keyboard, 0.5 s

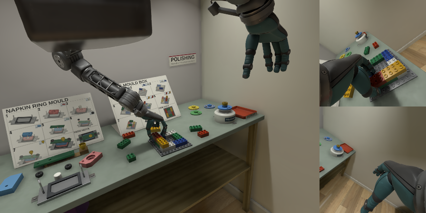R 261 75 452, 0 100 0, 87 0 50, 96, tips 15 -12 123, 21 106 124, 4 106 125, -13 107 122. L -49 385 724, 0 100 0, -89 0 -46, 47, tips 15 -14 124, 24 -76 125, 6 -76 125, -10 -41 59. Base. Camera 430, -3 32 95, 100 9 0

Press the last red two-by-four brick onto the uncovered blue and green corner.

L> a8 r25 w4 q6 x13 thumb 0 -8 -1 index 0 5 0 middle 0 3 0 ring 0 1 4
